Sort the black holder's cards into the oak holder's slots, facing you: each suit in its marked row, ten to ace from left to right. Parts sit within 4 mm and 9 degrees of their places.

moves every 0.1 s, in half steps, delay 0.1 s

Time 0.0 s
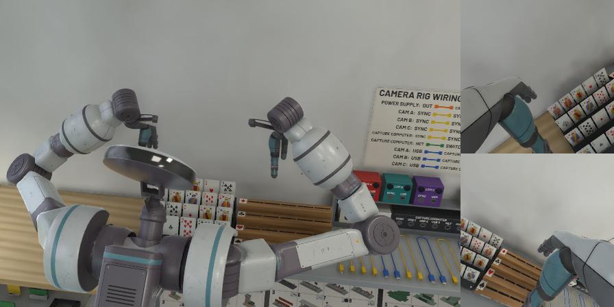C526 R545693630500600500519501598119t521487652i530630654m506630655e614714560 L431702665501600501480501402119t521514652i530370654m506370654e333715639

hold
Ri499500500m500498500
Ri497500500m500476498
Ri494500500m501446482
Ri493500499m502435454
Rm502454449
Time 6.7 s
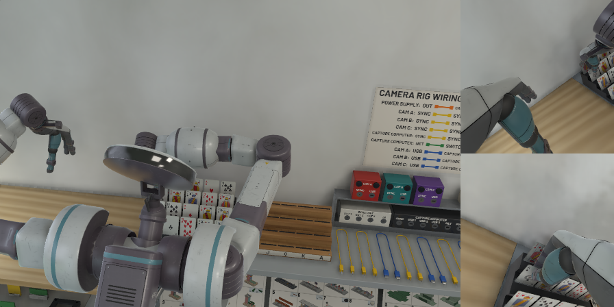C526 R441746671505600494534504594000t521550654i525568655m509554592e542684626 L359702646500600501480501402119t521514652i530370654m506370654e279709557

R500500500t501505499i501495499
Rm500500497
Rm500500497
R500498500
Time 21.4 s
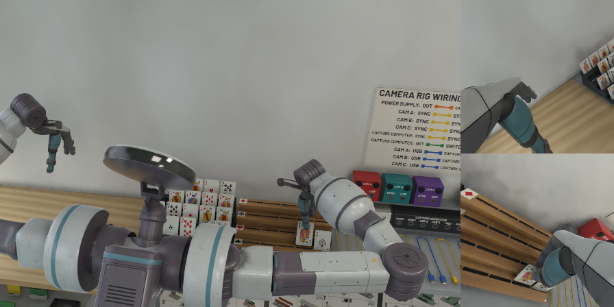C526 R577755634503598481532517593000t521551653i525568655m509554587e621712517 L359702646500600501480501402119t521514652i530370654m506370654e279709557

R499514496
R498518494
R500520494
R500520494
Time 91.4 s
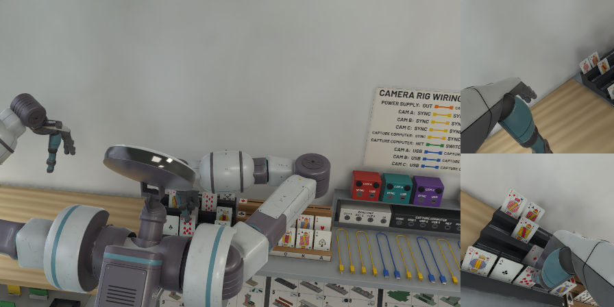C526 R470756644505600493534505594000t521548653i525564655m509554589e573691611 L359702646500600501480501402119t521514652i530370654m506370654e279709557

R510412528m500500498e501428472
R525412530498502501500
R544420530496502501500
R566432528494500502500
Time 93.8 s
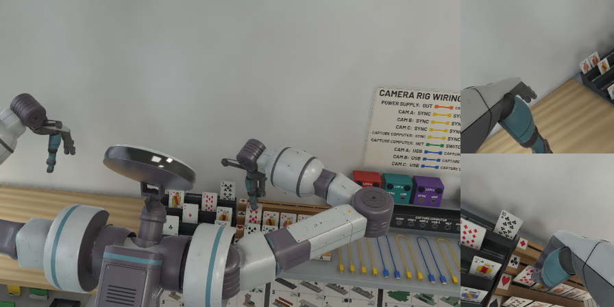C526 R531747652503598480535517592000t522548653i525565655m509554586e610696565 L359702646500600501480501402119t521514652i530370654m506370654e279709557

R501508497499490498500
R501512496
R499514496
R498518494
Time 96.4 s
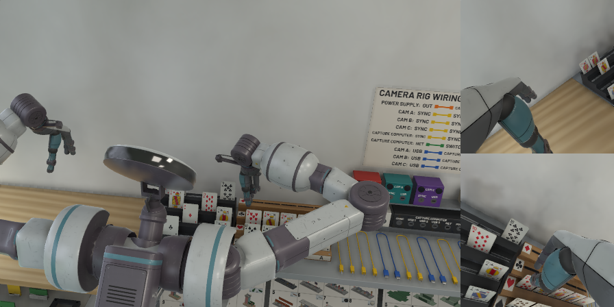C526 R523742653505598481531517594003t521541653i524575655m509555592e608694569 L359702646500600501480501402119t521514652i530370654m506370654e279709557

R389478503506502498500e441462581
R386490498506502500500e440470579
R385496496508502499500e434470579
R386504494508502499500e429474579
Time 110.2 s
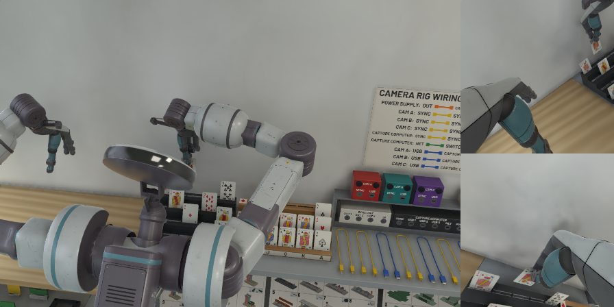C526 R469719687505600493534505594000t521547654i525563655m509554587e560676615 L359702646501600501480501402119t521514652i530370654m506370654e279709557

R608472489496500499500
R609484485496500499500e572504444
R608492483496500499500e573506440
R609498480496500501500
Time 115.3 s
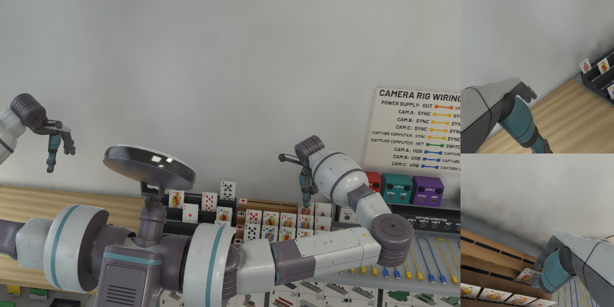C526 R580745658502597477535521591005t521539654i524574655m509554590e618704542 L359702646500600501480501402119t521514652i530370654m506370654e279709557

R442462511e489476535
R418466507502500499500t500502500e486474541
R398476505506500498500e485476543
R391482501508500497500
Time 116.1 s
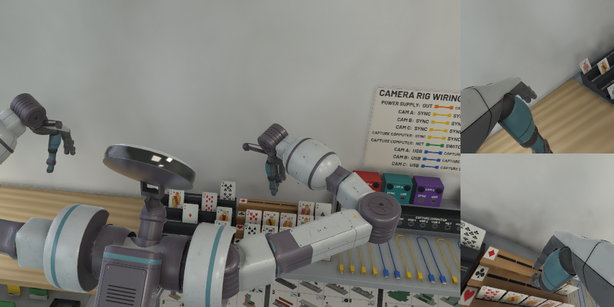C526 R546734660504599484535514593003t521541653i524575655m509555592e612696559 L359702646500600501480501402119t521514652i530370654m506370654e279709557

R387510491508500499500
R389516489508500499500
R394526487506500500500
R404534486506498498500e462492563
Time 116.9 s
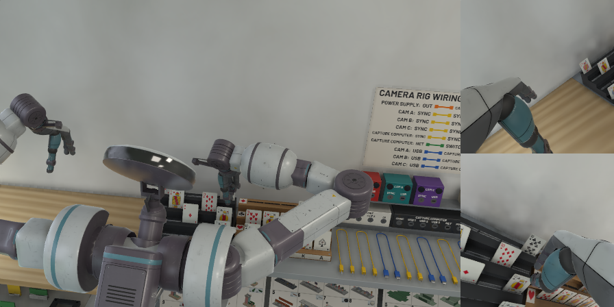C526 R505745655506600493534504594003t521541653i524575655m508555593e599692584 L359702646500600501480501402119t521514652i530370654m506370654e279709557

R494530489
R499520492
hold
hold
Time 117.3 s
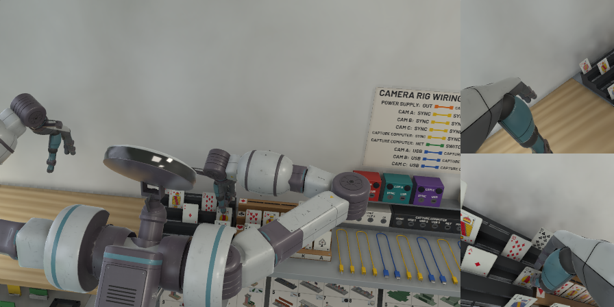C526 R503751653505600493534504594003t521541653i524575655m508555593e598695585 L359702646500600501480501402119t521514652i530370654m506370654e279709557

R498500501
hold
Rt500503500i500497500
R501504497t500506500i501494500
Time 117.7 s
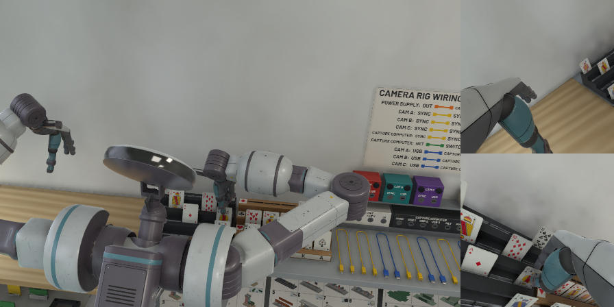C526 R503752653505600493534504594003t521541653i524575655m508555593e598696586 L359702646500600501480501402119t521514652i530370654m506370654e279709557

R501508496i501493500
R501508496t500506500i501493500
R499506496t500505500
Rt500502499i500497499
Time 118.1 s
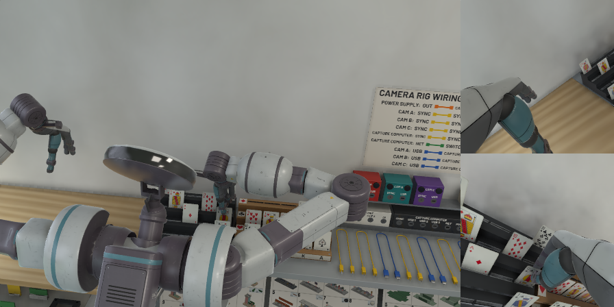C526 R503753652505600493534504594000t521547654i525568656m508555593e598696585 L359702646500600501480501402119t521514652i530370654m506370654e279709557

Rt501503499i501495499m501500497
Rm501499496
R500498500m500500496
R501490502t500504499m500500496
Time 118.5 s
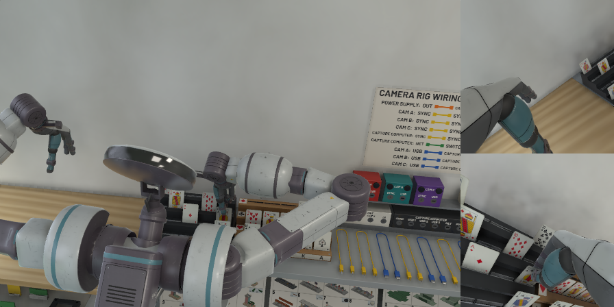C526 R503753652505600493534504594000t521548653i525566655m509554591e598696586 L359702646500600501480501402119t521514652i530370654m506370654e279709557

R500478506
R503458514
R503440520e490468501
R504430524e493462498
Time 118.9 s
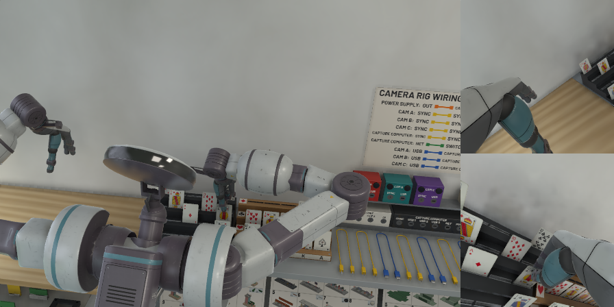C526 R503749653505600493534505594000t521549653i525566655m509555587e598695586 L359702646500600501480501402119t521514652i530370654m506370654e279709557

R508428523498500501500
R524436521
R545448521496502501500
R574460519494502500500
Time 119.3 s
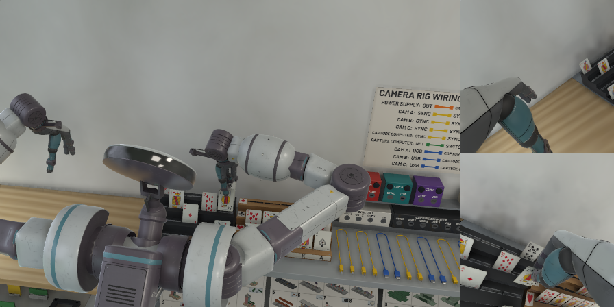C526 R505734658505600492534505594000t521549653i525566655m509554587e597688584 L359702646501600501480501402119t521514652i530370654m506370654e279709557

R594472517494500500500
R608486512494500502500e542516435
R611496511492500503500e538516437
R613504509492500501500e535520440
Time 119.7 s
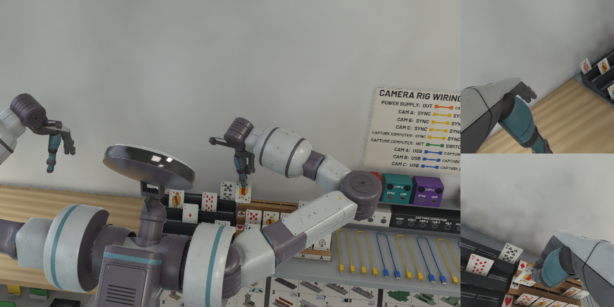C526 R523728662504599488534510593000t521549653i525566655m509554587e604689574 L359702646501600501480501402119t521514652i530370654m506370654e279709557

R609512505494500500500e531524443
R604520503494500500500e531528443
R599524500e526526447
R588530498496502501500e522524453
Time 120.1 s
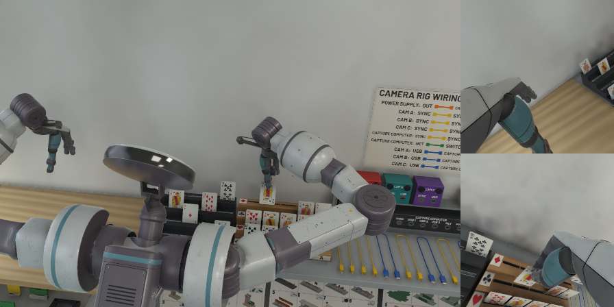C526 R546730663503598482534515593000t521549653i525566655m509554587e611694562 L359702646501600501480501402119t521514652i530370654m506370654e279709557

R573530497e518520458
R552530493499500498500t501503499m500500499
R534528493
R519524494
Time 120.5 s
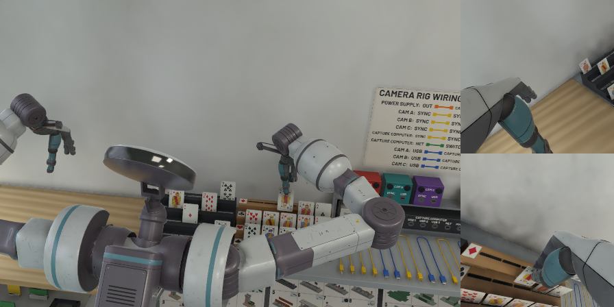C526 R562736662503598480535517592000t521549653i525566655m509555586e615699553 L359702646501600501480501402119t521514652i530370654m506370654e279709557

R509518495
hold
R500502500
hold
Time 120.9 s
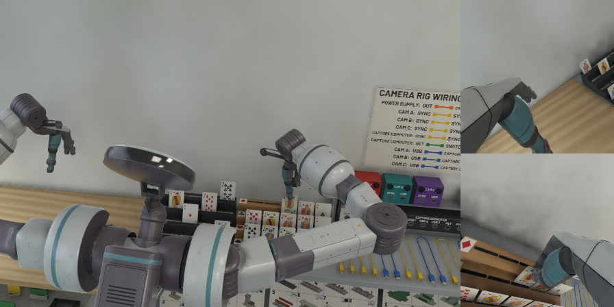C526 R564740661504598481535517592000t521549653i525565655m509554586e616701551 L359702646501600501480501402119t521514652i530370654m506370654e279709557

hold
R499502498
R499506496502498499500
R499510496
R499514496
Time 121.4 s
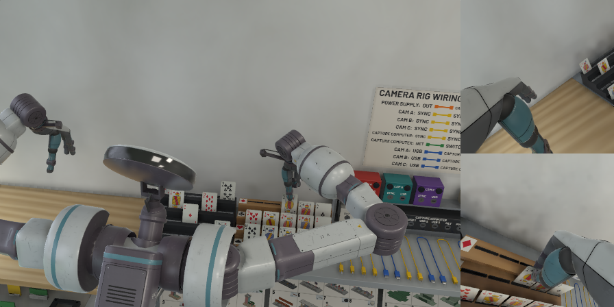C526 R564741661504598481534516593000t521549653i525565655m509554586e616701550 L359702646501600501480501402119t521514652i530370654m506370654e279709557

R498518494
R500522494
R500522494
R500518494
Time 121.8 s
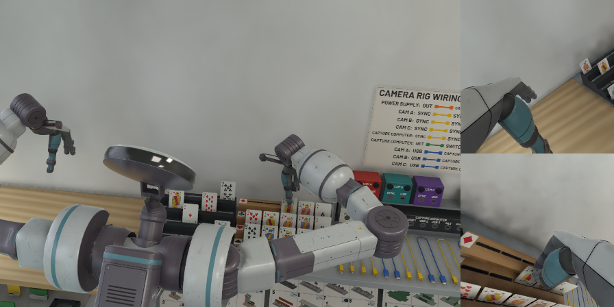C526 R564745659504598481534516593000t521549653i525565655m509554586e617703549 L359702646501600501480501402119t521514652i530370654m506370654e279709557

R499510496
R499504498
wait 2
Rt501502500i500498500
R500502500t500499500i500499500
Ri500501500
hold
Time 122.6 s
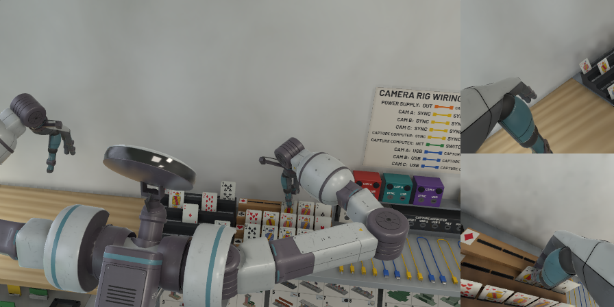C526 R564747659504598482534516593000t521548654i525566655m509554586e617704548 L359702646500600501480501402119t521514652i530370654m506370654e279709557

Rt500499500i500502500
hold
R500498500t500495500i499505500
R501494502t501493500i499508500m500500503
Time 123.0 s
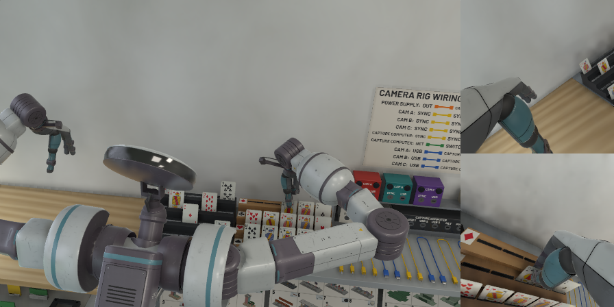C526 R564747659504598481534516593000t521547653i525567655m509554586e617704548 L359702646500600501480501402119t521514652i530370654m506370654e279709557

R501486504t500495500m500500505
R498476507t500498500m500500505
R491462510m500500504
R478456510e491476522
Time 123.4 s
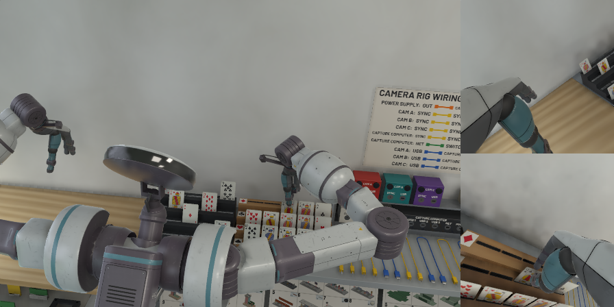C526 R564744659504598482534516593003t521541653i524575655m509554590e617703549 L359702646500600501480501402119t521514652i530370654m506370654e279709557

R454462501502500499500e491474522
R427474491
R407490481504500501500
R394504474506500500500
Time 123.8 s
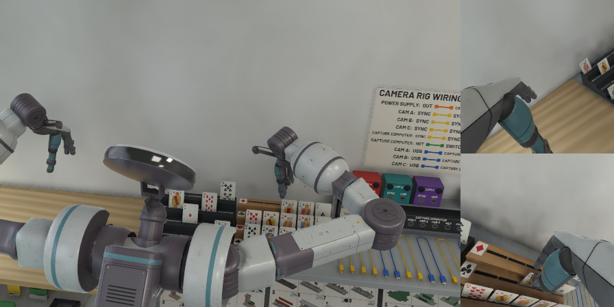C526 R555737660504598483534515593003t521541653i524575655m509554593e614698554 L359702646500600501480501402119t521514652i530370654m506370654e279709557

R391516469508500499500e480488542
R392524469506500498500e480486547
R396530465506500500500e475488551
R397534465506500500500
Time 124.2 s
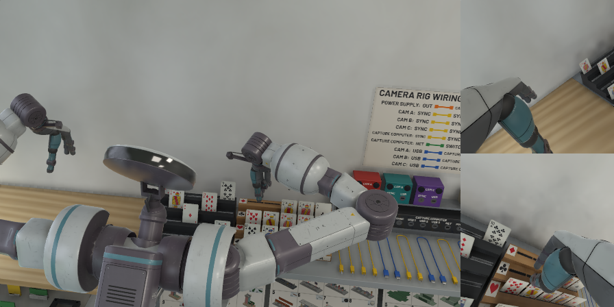C526 R533739654505599488534510594003t521541653i524575655m509554593e611696562 L359702646500600501480501402119t521514652i530370654m506370654e279709557

R401540464506500500500
R408544465504500501500
R420546470
R436546473500500500500
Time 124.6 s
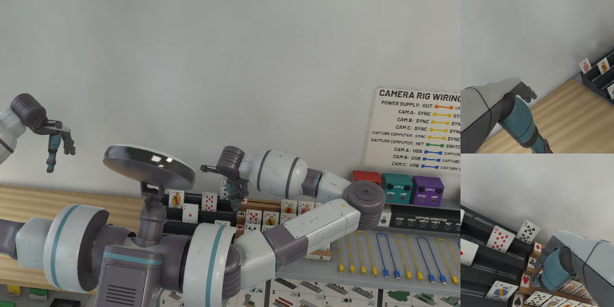C526 R512747646505600493534505594003t521541653i524575655m509554593e605696575 L359702646500600501480501402119t521514652i530370654m506370654e279709557

R456542477e479506537
R475538481e486506522
R489528487
R496520493
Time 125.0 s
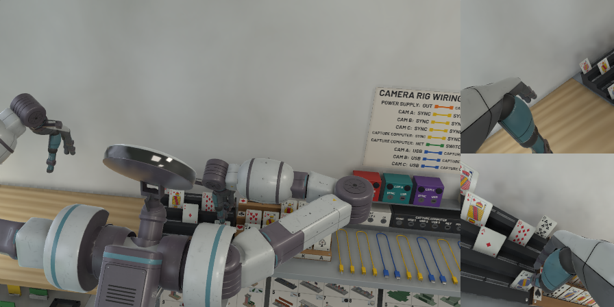C526 R502756641505600493534505594003t521541653i524575655m509554593e600697583 L359702646500600501480501402119t521514652i530370654m506370654e279709557

R499508498
hold
hold
R499504498t500503500i500497500
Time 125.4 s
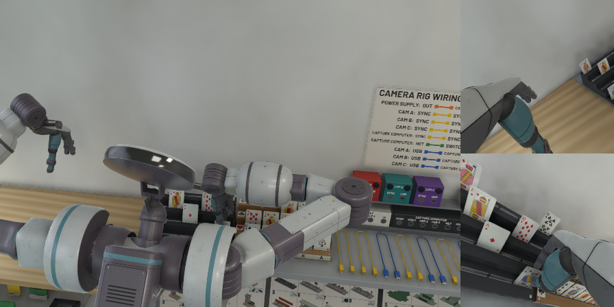C526 R501758640505600493534505594003t521541653i524575655m509554593e600699584 L359702646500600501480501402119t521514652i530370654m506370654e279709557

R499508496t500506500i500494500
R501508496i500493500
R501506496t500505500i501493500
Rt500505500i501494500
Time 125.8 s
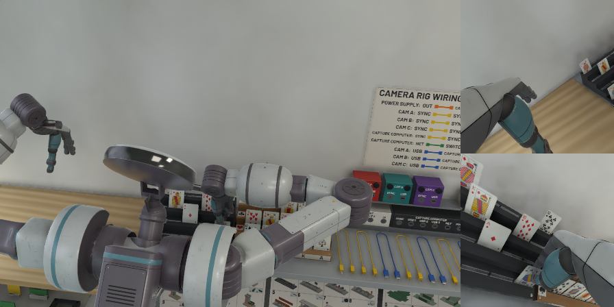C526 R501760640505600493534505594000t521546653i524569656m509554593e600699584 L359702646500600501480501402119t521514652i530370654m506370654e279709557

Rt500505500
Rt500503499i501494499m500500499
R498498501m500500497
R499490503m500500496
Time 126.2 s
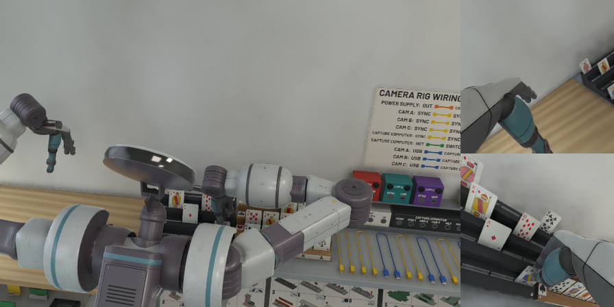C526 R501760639505600493534505594000t521548654i525565655m509554592e600699583 L359702646500600501480501402119t521514652i530370654m506370654e279709557

R500478506i500497499m500500496
R503458514
R503438520
R507418527e492460496
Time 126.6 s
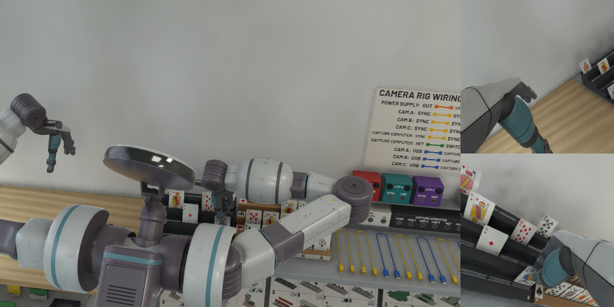C526 R502754641505600493534505594000t521548653i525565655m509554588e600697583 L359702646500600501480501402119t521514652i530370654m506370654e279709557

R511408532498500501500e497454491
R530410539496500501500e501464483
R548422543494500500500e509476476
R572438545492500501500t501504499m500500499e520488464
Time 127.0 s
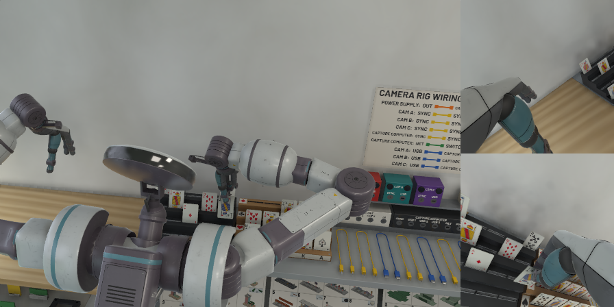C526 R506736649505599491534507594000t521548653i525565655m509554587e600689581 L359702646501600501480501402119t521514652i530370654m506370654e279709557

R587456547492500503500e523502461
R599474545492502503500e528512457
R604490541492502501500e526516459
R603506537494500500500e528520457
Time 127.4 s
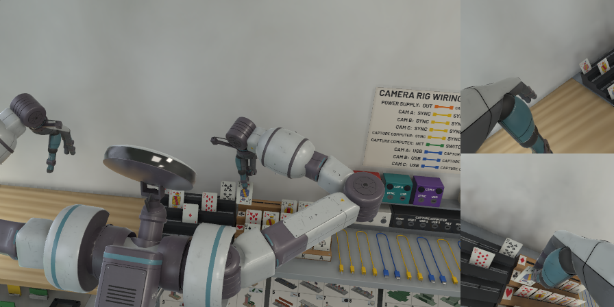C526 R524727658503599484535513593000t521548653i525565655m509554587e604689574 L359702646501600501480501402119t521514652i530370654m506370654e279709557

R599520530496500499500
R583532521496500501500
R567540511
R546542504
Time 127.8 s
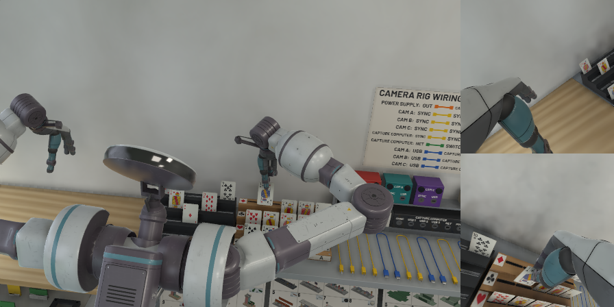C526 R543732663502598480534518592000t521549653i525565655m509554587e609694566 L359702646501600501480501402119t521514652i530370654m506370654e279709557

R527540497
R509530495
R503520495
hold
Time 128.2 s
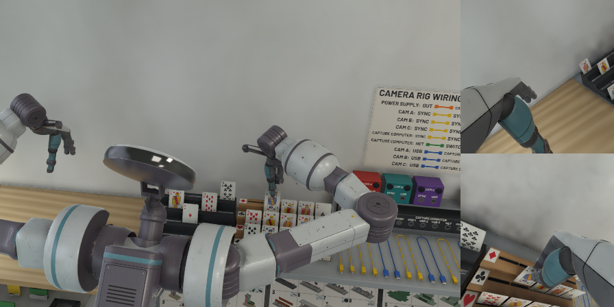C526 R548739663503598481534517592000t521548653i525565655m509554587e612699561 L359702646501600501480501402119t521514652i530370654m506370654e279709557

hold
R500500500
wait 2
R500504500497500499500
R499508498497498499500
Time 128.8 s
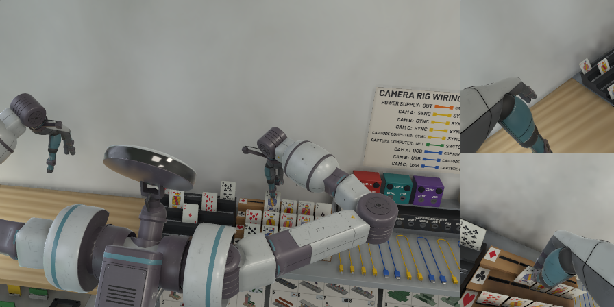C526 R548740663503598481534517592000t521548653i525565655m509554587e612699561 L359702646500600501480501402119t521514652i530370654m506370654e279709557

R499512496
R501514496
R500518494
R498520494
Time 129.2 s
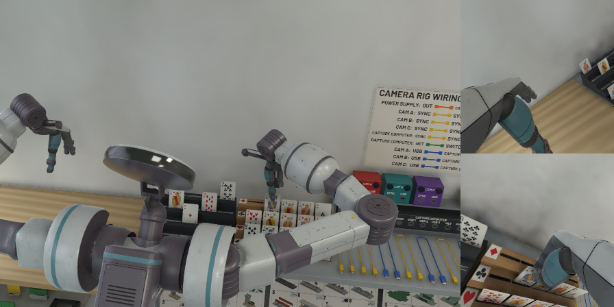C526 R548743662503598480534518592000t521548653i525565655m509554587e612700561 L359702646500600501480501402119t521514652i530370654m506370654e279709557

R498520494e504504492
R499518496e503502495
R499512496e503502495
Re501500497
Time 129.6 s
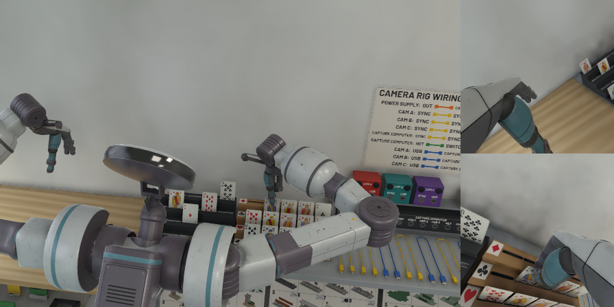C526 R548747661503598480534518592000t521548653i525565655m509554587e613701560 L359702646501600501480501402119t521514652i530370654m506370654e279709557

hold
hold
Rt501502499i500498499
R502502499t500501500i500499500
Rt500499500i500501500
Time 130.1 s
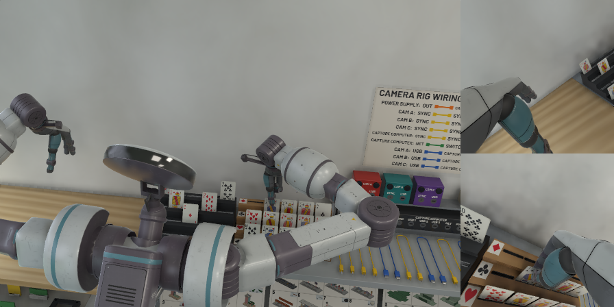C526 R548747661503598480534518592000t521548653i525566655m509554587e613701559 L359702646500600501480501402119t521514652i530370654m506370654e279709557

hold
Rt500499500i500502500
Rt500499500i499507502
R500498500t501498500i499508501
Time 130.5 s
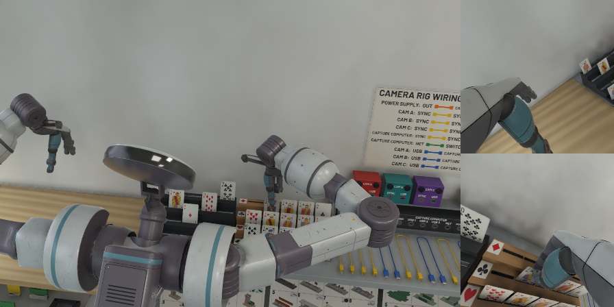C526 R548747661503598480534518592000t521546654i525564655m509554587e613701559 L359702646500600501480501402119t521514652i530370654m506370654e279709557

R499494503t501494499i498513499m500500502
R499486504t500495500i498511500m500500504
R499476509t500497500i499508500m500500505
R491460516i500501500m500500503
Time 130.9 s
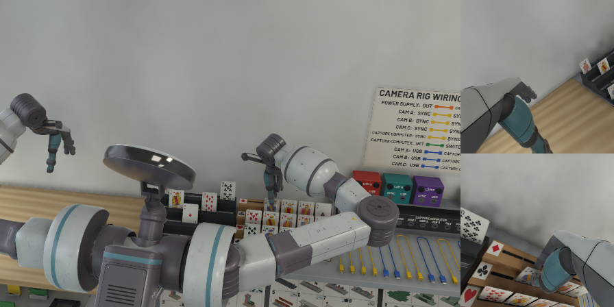C526 R548745661503598480534518592004t521541653i523576656m509554590e613701560 L359702646500600501480501402119t521514652i530370654m506370654e279709557

R477448525502500499500m500500502
R450448534504500499500
R425454540508500499500e464464563
R407466542512500498500
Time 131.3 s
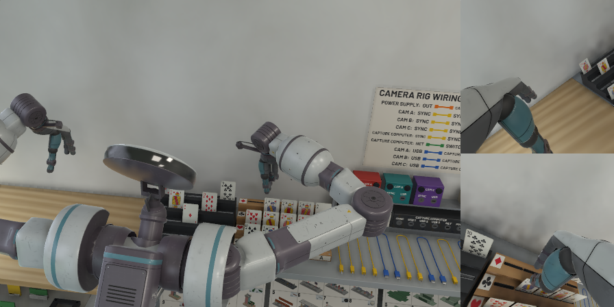C526 R541735667503598481534516593004t521541653i524576655m509554592e609697566 L359702646500600501480501402119t521514652i530370654m506370654e279709557

R400474540514500497500m500500501
R400488534512500498500
R403496532512500498500
R414508527508500499500e455488560
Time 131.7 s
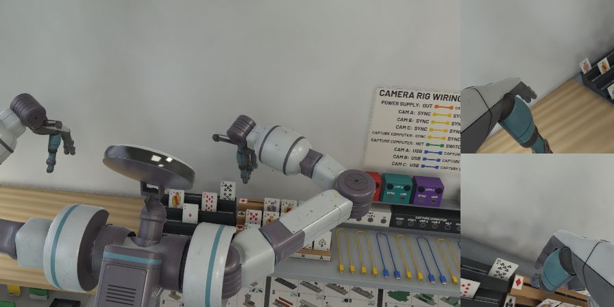C526 R520731675505599490534508594004t521541653i524576655m509554593e600691581 L359702646500600501480501402119t521514652i530370654m506370654e279709557

R428516518e458488550
R450524508502500499500
R471528501
R488526496
